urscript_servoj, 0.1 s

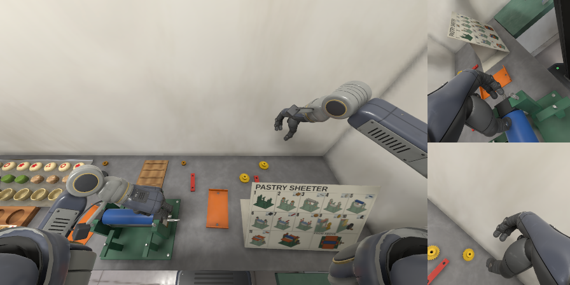R joints 68 92 -79 103 78 -67 28, 512 -269 1141, 0 0 -100, 98 18 0, 41, tips 15 19 125, 24 74 126, 6 75 126, -10 40 66, -21 39 59. L joints 99 48 -93 128 88 -96 -61, 253 192 1007, -1 -1 -100, 4 100 -1, 43, tips 15 -17 125, 24 -74 126, 6 -75 125, -10 -40 62, -22 -39 57. Torso joints 669. Base. Head 0 48. Camera 111 -1 1529, 67 0 -75, 0 -100 0
servoj([1.1816, 1.6130, -1.3809, 1.8045, 1.3680, -1.1679, 0.4916]) # right
rq_move(147) # right
set_thumb([0.015, 0.019, 0.125]) # right
set_index([0.024, 0.074, 0.126]) # right
set_middle([0.006, 0.075, 0.126]) # right
set_ring([-0.010, 0.040, 0.066]) # right
set_little([-0.021, 0.039, 0.059]) # right
servoj([1.7307, 0.8381, -1.6315, 2.2293, 1.5416, -1.6707, -1.0597]) # left
rq_move(141) # left
set_thumb([0.015, -0.017, 0.125]) # left
set_index([0.024, -0.074, 0.126]) # left
set_middle([0.006, -0.075, 0.125]) # left
set_ring([-0.010, -0.040, 0.062]) # left
set_little([-0.022, -0.039, 0.057]) # left
set_torso([0.669])
set_base([0.000, 0.000, 0.0000])
set_head([0.0017, 0.8393])

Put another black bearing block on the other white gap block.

rq_move(146) # right
set_thumb([0.015, 0.019, 0.124]) # right
set_ring([-0.010, 0.040, 0.065]) # right
servoj([1.7340, 0.8362, -1.6346, 2.2262, 1.5407, -1.6703, -1.0651]) # left
rq_move(138) # left
set_thumb([0.016, -0.015, 0.124]) # left
set_index([0.024, -0.074, 0.125]) # left
set_ring([-0.010, -0.040, 0.064]) # left
set_little([-0.021, -0.040, 0.059]) # left
set_base([0.000, 0.000, -0.0003])
